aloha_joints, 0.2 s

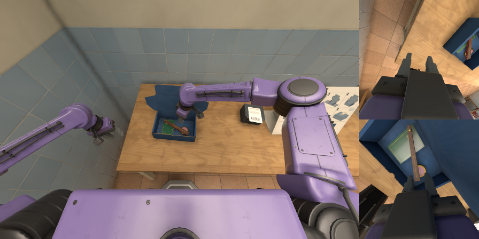R joints 101 21 65 94 -60 -74 30, 490 -16 127, 3 10 -99, 87 -50 -2, 30. L joints 125 95 44 130 -67 -85 79, 379 319 146, 9 -22 -97, 32 -92 24, 40. Torso joints 777. Base. Head 0 57. Camera 119 2 699, 54 0 -84, 0 -100 0
[2.180, 1.666, 0.770, 2.266, -1.170, -1.492, 1.378, 0.43, 1.754, 0.359, 1.141, 1.646, -1.054, -1.283, 0.526, 0.31, 0.777, 0.000, 0.000, 0.000, -0.001, 1.001]

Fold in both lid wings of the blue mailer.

[2.206, 1.509, 0.769, 1.992, -0.518, -1.502, 1.078, 0.43, 1.750, 0.690, 1.162, 1.874, -1.146, -1.157, 0.308, 0.31, 0.777, 0.000, 0.000, 0.000, -0.001, 1.001]
